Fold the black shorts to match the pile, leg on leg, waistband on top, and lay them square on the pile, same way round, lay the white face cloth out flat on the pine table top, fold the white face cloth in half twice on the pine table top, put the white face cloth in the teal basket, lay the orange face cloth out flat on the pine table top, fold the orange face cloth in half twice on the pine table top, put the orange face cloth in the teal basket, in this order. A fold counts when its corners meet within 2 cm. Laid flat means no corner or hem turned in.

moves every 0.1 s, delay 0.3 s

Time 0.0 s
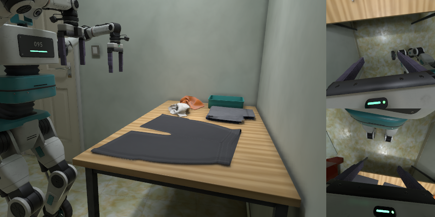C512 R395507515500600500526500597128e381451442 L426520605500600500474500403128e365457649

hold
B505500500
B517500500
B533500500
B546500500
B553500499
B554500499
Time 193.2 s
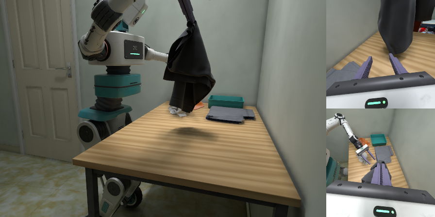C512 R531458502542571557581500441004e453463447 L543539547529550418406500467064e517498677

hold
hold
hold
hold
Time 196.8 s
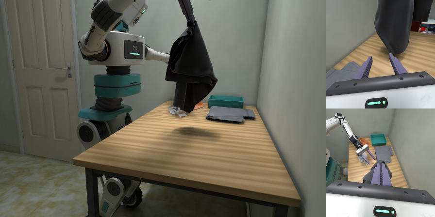C512 R531458502542571557581500441004e453463447 L544539548529550418406500467064e517497677

hold
hold
hold
hold
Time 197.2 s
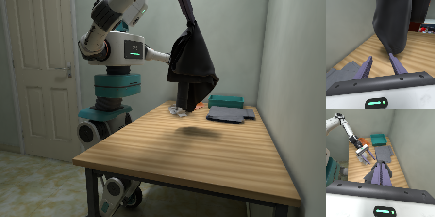C512 R531458502542571557580500441004e453463447 L544539548529550418406500467064e517497677

hold
hold
hold
hold
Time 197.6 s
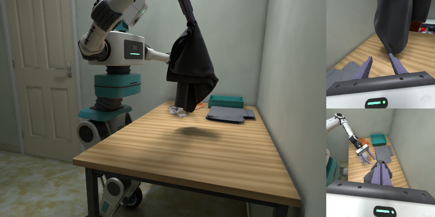C512 R531458502542571557581500441004e453463447 L543539548529550418406500467064e517497677

hold
hold
hold
hold
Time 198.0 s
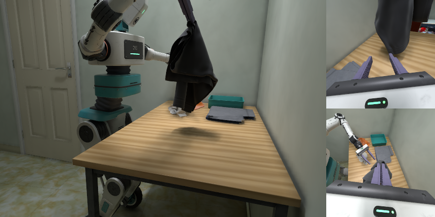C512 R531458502542571557581500441004e453463447 L544539548529550418406500467064e517497677

hold
hold
hold
hold
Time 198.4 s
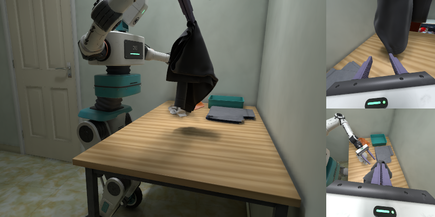C512 R531458502542571557581500441004e453463447 L543539548529550418406500467064e517497677

hold
hold
hold
hold
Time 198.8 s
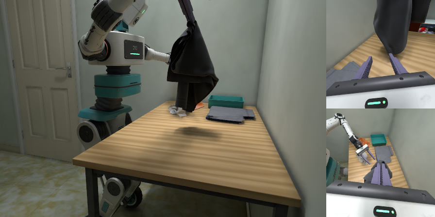C512 R531458502542571557580500441004e453463447 L544539548529550418406500467064e517497677

hold
hold
hold
hold
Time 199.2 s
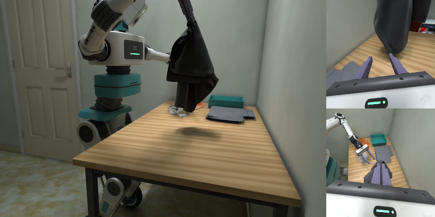C512 R531458502542571557580500441004e453463447 L544539548529550418406500467064e517497677

hold
hold
hold
hold
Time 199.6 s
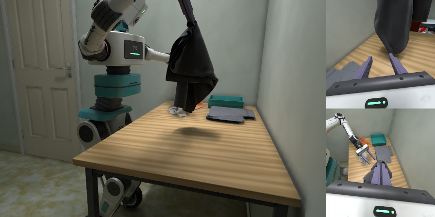C512 R531458502542571557580500441004e453463447 L543539548529550418406500467064e517497677

hold
hold
hold
hold
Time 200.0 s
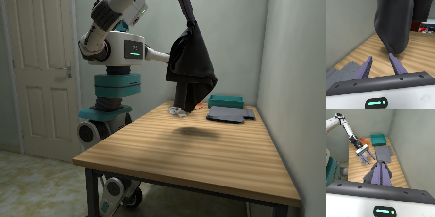C512 R531458502542571557581500441004e453463447 L544539548529550418406500467064e517497677

hold
hold
hold
hold
